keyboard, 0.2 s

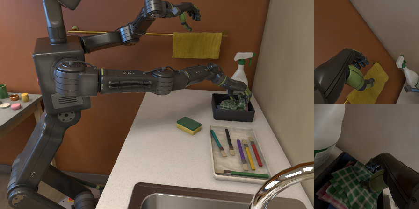R 404 504 1013, 33 94 -4, 94 -33 -10, 27, tips 15 25 125, 21 67 126, 4 67 125, -13 67 122, -28 69 109. L 164 158 1098, 54 74 40, -60 67 -43, 43, tips 15 -18 124, 21 -76 125, 4 -76 125, -12 -76 122, -27 -79 109. Base. Camera 1483, 0 46 89, 100 0 0

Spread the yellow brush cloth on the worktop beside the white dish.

R> x1
